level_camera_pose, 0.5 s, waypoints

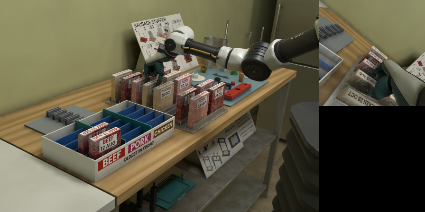R 9 520 1468, 0 100 0, -82 1 58, 13, tips 15 27 124, 15 67 125, 7 43 74, -10 40 66, -22 39 59. Base. Camera 638, 2 39 92, 100 -6 0
R502630617500600500418501558013t500500500i500500500m500500500r500500500l500500500 B500500500

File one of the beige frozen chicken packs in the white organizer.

R502631617500600500418500558000t501515497i502485497m500500497r500500497l501500497
